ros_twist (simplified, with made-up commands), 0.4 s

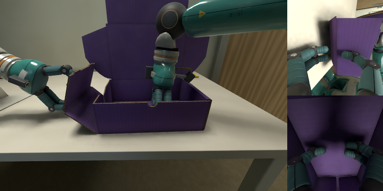R 502 -38 4, -1 11 -99, -100 -5 0, 42, tips 0 -30 129, 12 30 130, -12 29 130. L 495 178 61, 8 -87 -49, -4 -49 87, 30, tips 0 24 129, 12 -23 131, -12 -23 131. Base. Head 0 24. Camera 191 0 197, 91 0 -41, 0 -100 0

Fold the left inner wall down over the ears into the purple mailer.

right_twist: {linear: {x: 0.000, y: 0.000, z: 0.000}, angular: {x: 0.00, y: 0.00, z: 0.00}}
right_gripper: {position: 0.047}
right_thumb: {thumb_x: 0.000, thumb_y: 0.000, thumb_z: 0.000}
right_index: {index_x: 0.000, index_y: 0.000, index_z: 0.000}
right_middle: {middle_x: 0.000, middle_y: 0.000, middle_z: 0.000}
left_twist: {linear: {x: 0.005, y: -0.110, z: 0.040}, angular: {x: 0.02, y: 0.00, z: 0.00}}
left_gripper: {position: 0.030}
left_thumb: {thumb_x: 0.000, thumb_y: 0.000, thumb_z: 0.000}
left_index: {index_x: 0.000, index_y: 0.000, index_z: 0.000}
left_middle: {middle_x: 0.000, middle_y: 0.000, middle_z: 0.000}
cmd_vel: {linear: {x: 0.000, y: 0.000}, angular: {z: 0.000}}
head: {pan: 0.00, tilt: 0.00}
